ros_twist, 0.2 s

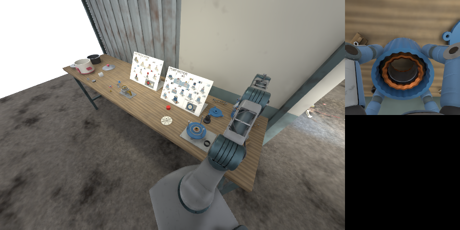R 377 -607 91, 0 0 -100, 97 -25 0, 96, tips 0 -57 157, 57 0 157, 0 58 157, -58 0 157. Base. Camera 14 130 732, 62 -26 -74, -39 -92 0

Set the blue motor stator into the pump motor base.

twist: {linear: {x: 0.001, y: -0.001, z: 0.127}, angular: {x: 0.00, y: 0.00, z: 0.00}}
gripper: {position: 0.081}
thumb: {thumb_x: 0.000, thumb_y: 0.000, thumb_z: 0.000}
index: {index_x: 0.000, index_y: 0.000, index_z: 0.000}
middle: {middle_x: 0.000, middle_y: 0.000, middle_z: 0.000}
ring: {ring_x: 0.000, ring_y: 0.000, ring_z: 0.000}
cmd_vel: {linear: {x: 0.000, y: 0.000}, angular: {z: 0.00}}
